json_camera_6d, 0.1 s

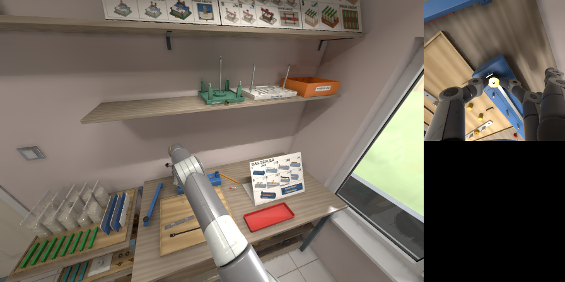R -223 297 1032, 0 85 53, 31 -50 81, 19, tips 0 -24 175, 30 110 169, 0 19 177, -30 106 171. Base. Camera 887, 0 -85 -53
{"arm": {"position": [-0.223, 0.297, 1.032], "rotation": [-0.949, -0.165, 0.268, 0.315, -0.503, 0.805], "gripper": 0.019, "thumb": [0.000, -0.024, 0.175], "index": [0.030, 0.110, 0.169], "middle": [0.000, 0.019, 0.177], "ring": [-0.030, 0.106, 0.171]}, "base": [0.000, 0.000, 0.000]}

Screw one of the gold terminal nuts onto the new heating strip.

{"arm": {"position": [-0.224, 0.297, 1.032], "rotation": [-1.000, 0.016, -0.022, -0.027, -0.530, 0.848], "gripper": 0.021, "thumb": [0.000, -0.025, 0.175], "index": [0.030, 0.110, 0.169], "middle": [0.000, 0.019, 0.177], "ring": [-0.030, 0.109, 0.169]}, "base": [0.000, 0.000, 0.000]}
